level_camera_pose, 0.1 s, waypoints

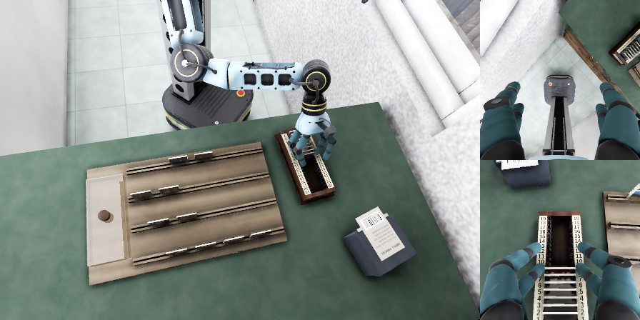R 264 683 314, 17 82 -55, -96 0 -29, 51, tips 19 -34 131, 19 33 131, -19 33 131, -19 -32 131. L 362 424 679, 0 100 0, -54 0 -84, 112, tips 19 66 131, 19 -66 131, -19 -66 131, -19 66 131. Base. Camera 759, 9 92 39, 100 -10 0
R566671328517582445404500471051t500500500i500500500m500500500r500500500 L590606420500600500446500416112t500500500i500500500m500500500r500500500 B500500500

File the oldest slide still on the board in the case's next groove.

R561663321518582445404501471054i500502500m500503500r500497500
